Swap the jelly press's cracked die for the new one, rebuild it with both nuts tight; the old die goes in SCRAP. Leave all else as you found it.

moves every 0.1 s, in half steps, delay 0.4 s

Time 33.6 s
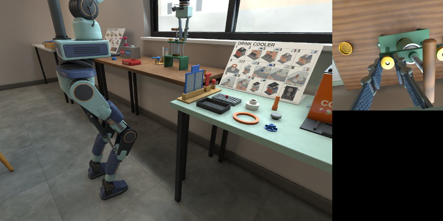C525 R530513569500600500417500557027e449419541

R500498500502386499500
R500498500500386500500
R501498502500388500500
R500498500500390500500
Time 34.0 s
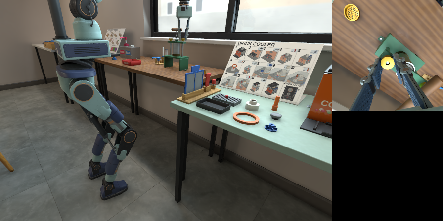C525 R530513569500600499403500477027e452417537

R500498500500388500500
R500498500500388500500
R500498500500390500500
R500498500500390500500
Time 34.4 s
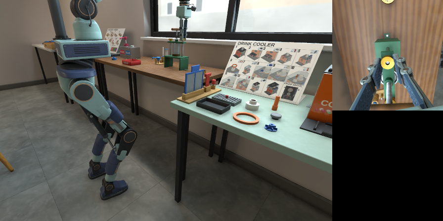C525 R529513569500600499452499412027e454417532

R500498500500388500500e515500471
R500498500500388500500
R500498500500388500500
R500498500499388498500
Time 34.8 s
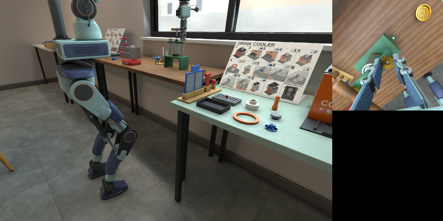C525 R529513569500600500533500406027e457416527

R500498500499390498500
R500498500500388500500
R500498500500390500500
R500498500501390497500
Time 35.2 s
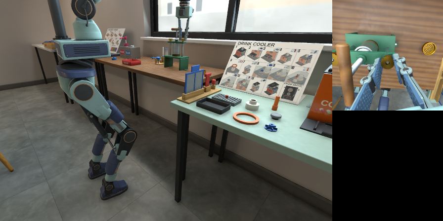C525 R529513569500600500592500462027e460417522

R500498500502388499500
R500496500500390500500
R500496500499390498500
R500496500502388499500
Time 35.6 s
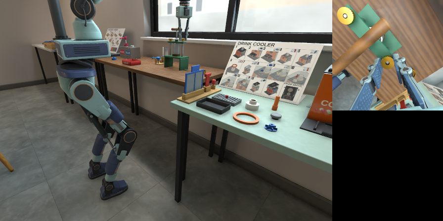C525 R529513569500600499591501542027e463418517

R499494498500388500500
R499494498500396500500
R499498498500406500500
R502500499500432500500
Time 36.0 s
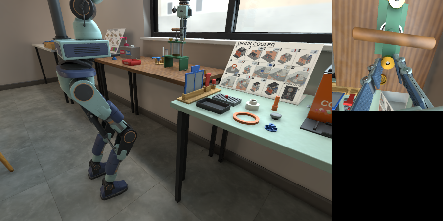C525 R529513569500600499530501595027e466419513

R500500500500470500500
hold
R500500500500500500500
hold
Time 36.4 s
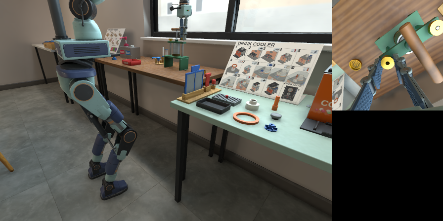C525 R529512569500600500454500589027e468421509

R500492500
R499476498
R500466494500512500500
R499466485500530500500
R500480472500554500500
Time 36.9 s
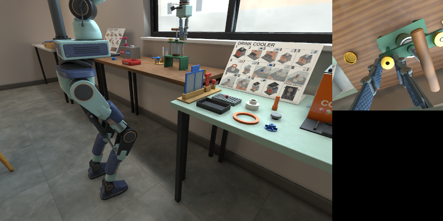C525 R529512569500600500443500582027e469422508

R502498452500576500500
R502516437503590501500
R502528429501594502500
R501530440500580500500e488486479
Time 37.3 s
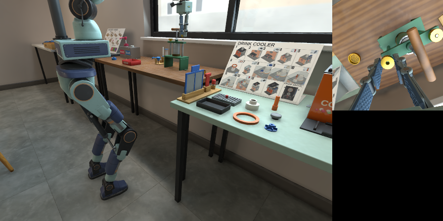C525 R529506568500600500452500587028e467419508

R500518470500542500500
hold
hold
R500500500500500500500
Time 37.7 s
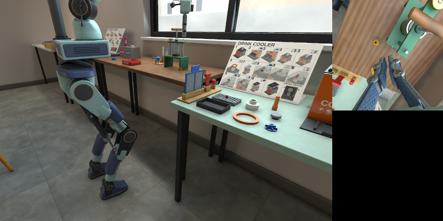C525 R530508555500600500513500599000e463414503

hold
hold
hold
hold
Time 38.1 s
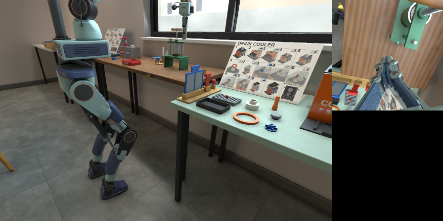C525 R530510551500600500531500595000e462413502

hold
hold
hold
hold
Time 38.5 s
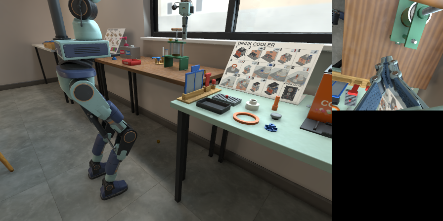C525 R530510551500600501531499595000e462413501

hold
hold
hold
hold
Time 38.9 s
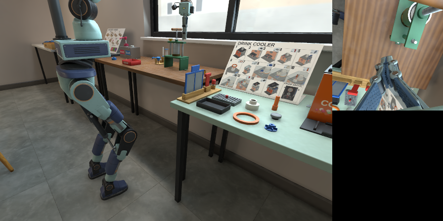C525 R530510551500600501531499595000e462413501

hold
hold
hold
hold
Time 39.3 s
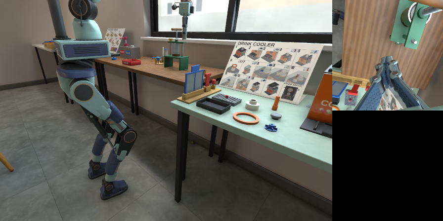C525 R530510551500600501531499595000e462413501

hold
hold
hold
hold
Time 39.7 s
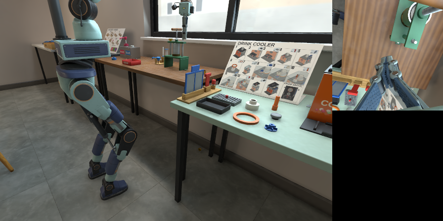C525 R530510551500600501531499595000e462413501

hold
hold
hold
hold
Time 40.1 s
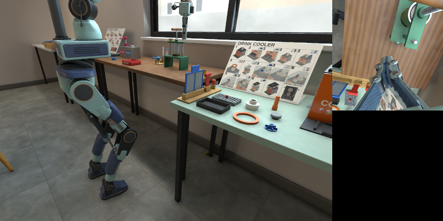C525 R530510551500600501531499595000e462413501

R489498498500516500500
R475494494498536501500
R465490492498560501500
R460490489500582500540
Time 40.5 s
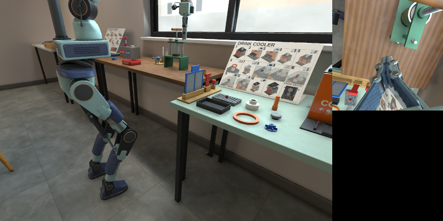C525 R530510551500600501531499595000e462413501

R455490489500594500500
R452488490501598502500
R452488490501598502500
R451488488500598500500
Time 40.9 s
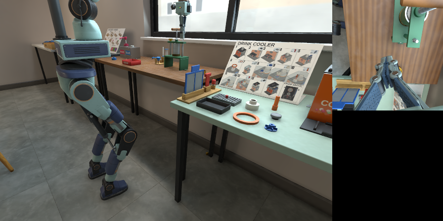C525 R525509550500600500554500584000e458409502

R453488488500596500500
R458490490501590502500
R465492492501570502500
R472494493501546502500
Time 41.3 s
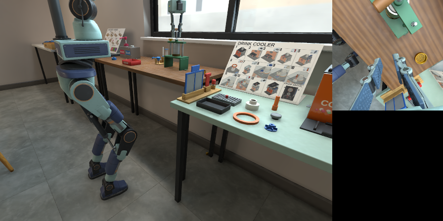C525 R515507548500600500596500527035e447401504

R483496495501524502500
hold
R500500500498500501500
hold
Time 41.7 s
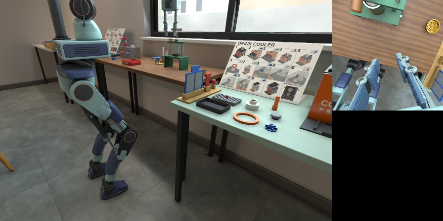C525 R506505545501600500593500464040e437396505

hold
R490500474500506500500
R480502446500514500500
R471500421502526499500
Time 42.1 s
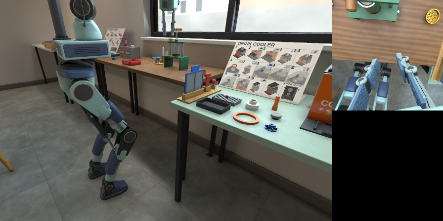C525 R504504545500600500589500454040e435395505

R468500414500536500500
R465500411501540502500
R464500409501542502500
R464500409500544500500
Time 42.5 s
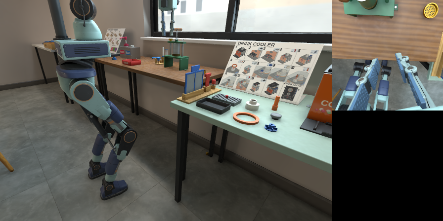C525 R502504539500600500587500450040e432394503

R464500409498544501500
R465500411498542501500
R467500412498538501500
R471500421499528503500
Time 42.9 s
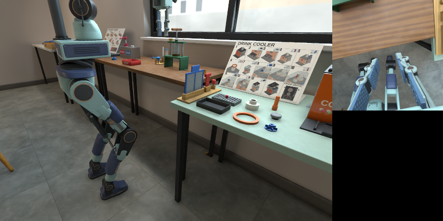C525 R494504520500600501569501427040e421390498

R475500439499518503500
R487500464498510501500
hold
hold
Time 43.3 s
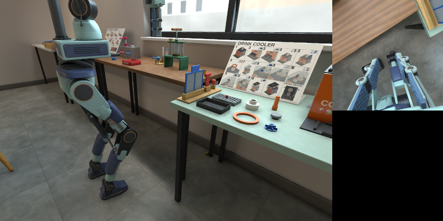C525 R487504500501600501542500409040e411388495

hold
R497500480500514500500
R492500460500534500500
R490500444500560500500
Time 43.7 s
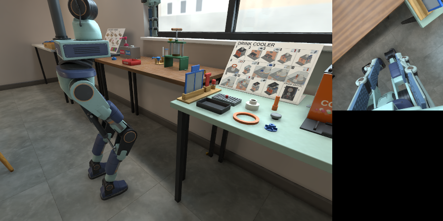C525 R483504492500600501534500406040e408387494

R490500438500582500500
R490500431501592502500
R488500428501596502500
R489500429500596500500
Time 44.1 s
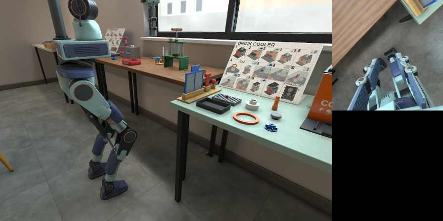C525 R482504488500600500523500403040e408387493

R487500430498596501500
R487500430498596501500
R487500430500596500500
R489500429500596500500
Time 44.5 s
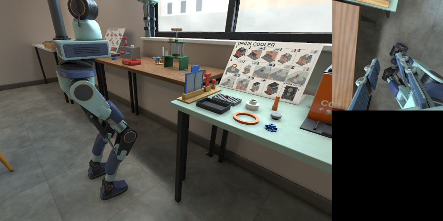C525 R480504473500600501458501409040e408387492

R489500429498594501500
R488500432498594501500
R487500430500598500500
R487500430500598500500
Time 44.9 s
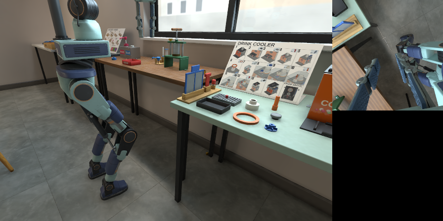C525 R477504458500600501408500460040e410388490

R489500429498594501500
R488500432498594501500
R489500436500588500500
R490500444499568498500e516506479
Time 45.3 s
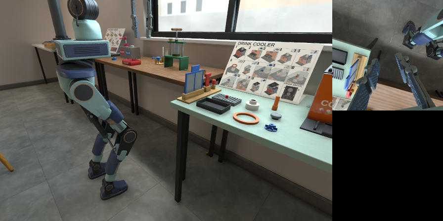C525 R475504443500600501405500531040e414389487

R492500456497542499500
R495500476498520501500
R499500492
hold
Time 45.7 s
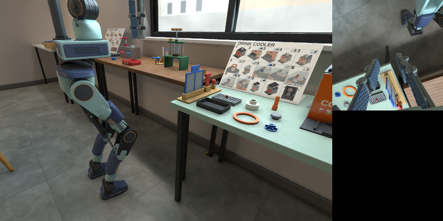C525 R472504428500600501447499585040e420390483

hold
R513500536500496500500
R527500573500490500500
R535500602500484500500
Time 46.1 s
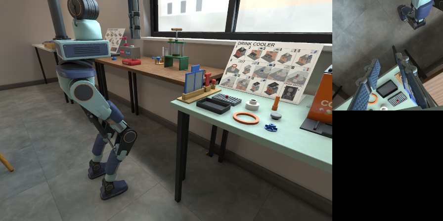C525 R471504422500600500466500594040e422391481

R540500613500480500500
R540500620500478500500
R539500624500476500500
R532500622502476499500
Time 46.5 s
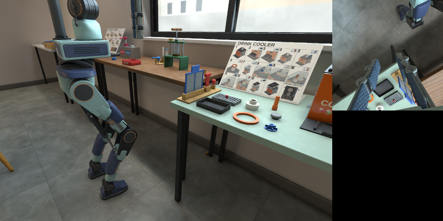C525 R474504430500600500462500593040e420390483

R525500625502476499500
R514498629502476499500
R502500627502476499500
R492500629502476499500
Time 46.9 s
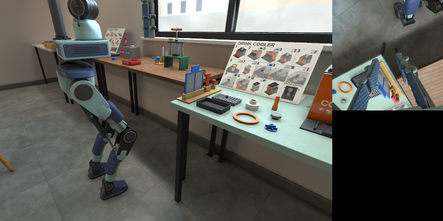C525 R482504455500600499448501585040e415388489

R483500628503476501500
R476500626503476501500
R469500624503476501500
R459500620503478501500
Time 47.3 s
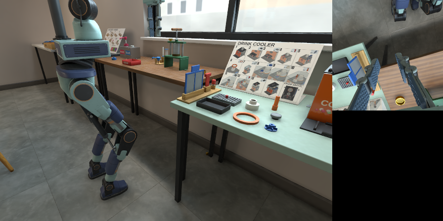C525 R486504482500600499433501574040e411388493

R447500617502478499500
R436500609502476499500
R426500606503476501500
R422500601503476501500
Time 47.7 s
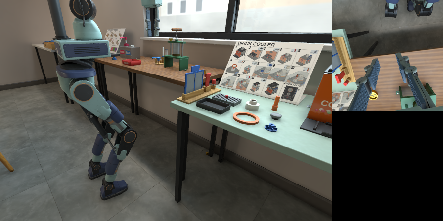C525 R481504509500600499421501561040e408387496

R419502594503478501500
R428500578503484501500
R446500561503490503500
R470500534
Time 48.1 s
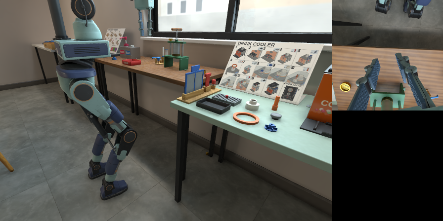C525 R468504534501600499412501547040e403387497

R492500512501498502500
hold
hold
hold
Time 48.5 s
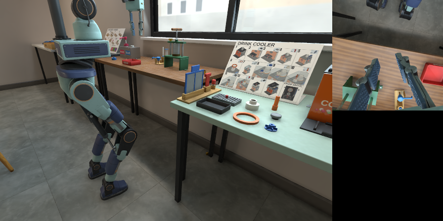C525 R452504551501600499406501535040e401387498

hold
R527494516500498500500
R553488534500494500500
R573486548500488500500
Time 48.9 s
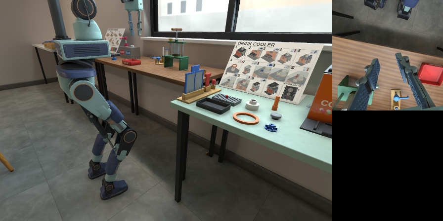C525 R451504552500600499406500534040e401387498

R579484552500484500500
R582482555502482499500
R582482555502482499500
R583482552500482500500e572526533
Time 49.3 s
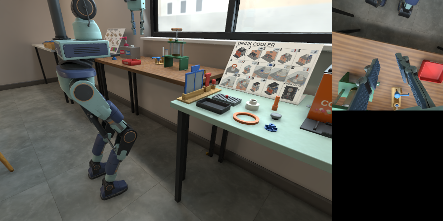C525 R457503556500600500405500532040e406387501

R584482554500480500500e572530533
R584482554501480497500e568532535
R582482555501482497500
R582482555502482499500
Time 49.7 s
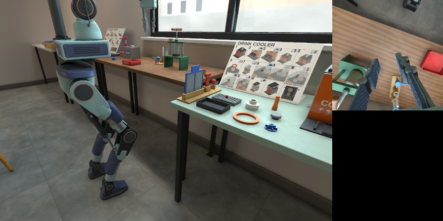C525 R474499568499600500402500520040e421391509

R580482554502482499500
R570484547501488497500
R557488539501492497500
R534492522
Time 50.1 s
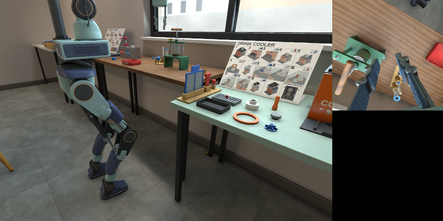C525 R493495579499600499400499505040e437399518

hold
R500498500
hold
R501502502500502500500
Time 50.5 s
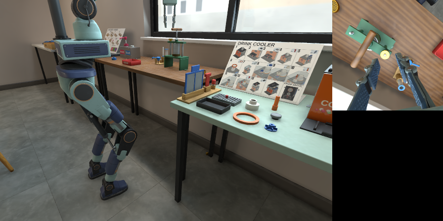C525 R508492590499600499400499495040e449409526

R500510500500516500500
R500520500500534500500
R499528503500560500500
R501532502500578500500
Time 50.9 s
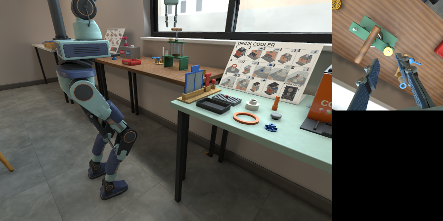C525 R509492590500600500400500495040e449410527

R500526500500570500500
R500516500502550499500e499502503
R498514501500538500500e494500507
R499516498500536500500e474500533
